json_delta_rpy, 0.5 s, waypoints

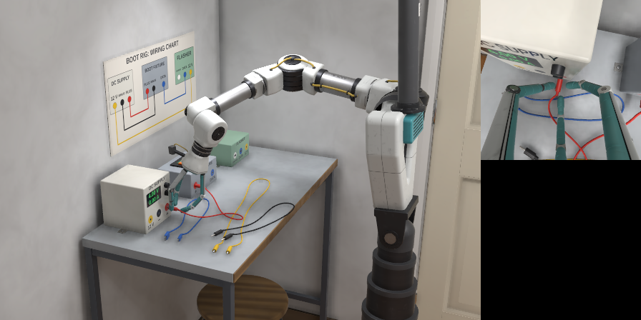R 664 101 45, 38 11 -92, -22 -96 -20, 27, tips 0 -20 199, 17 9 199, -17 10 199. Base. Camera -356 1669 914, 42 -83 -36, -89 -45 -1

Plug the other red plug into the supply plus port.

{"arm": {"position": {"x": -2.3, "y": 0.4, "z": 1.2}, "grip": 0.17, "thumb": {"thumb_x": 0.0, "thumb_y": -1.7, "thumb_z": 0.4}, "index": {"index_x": 1.3, "index_y": 0.8, "index_z": 0.2}, "middle": {"middle_x": -0.9, "middle_y": 0.3, "middle_z": 0.8}}, "base": {"forward": 0.2, "left": -0.1, "turn_left": 0.0}}
